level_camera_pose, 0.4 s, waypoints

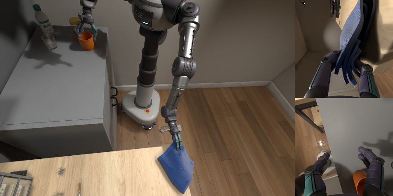R -239 411 607, -11 88 -46, -99 -7 9, 53, tips 0 -33 96, 8 31 97, -8 32 97. L 206 634 176, 22 18 -96, -7 98 17, 3, tips 0 11 96, 8 -3 98, -8 -4 97. Camera 1480, 9 82 56, 99 -10 0
R440603402489588454401493509053t500500500i500500500m500500500 L551659294522518404493598517003t500500500i500500500m500500500

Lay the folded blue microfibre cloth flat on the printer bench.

Rt500499500 L544659298524507403498600507000t500474483i500521486m500520487
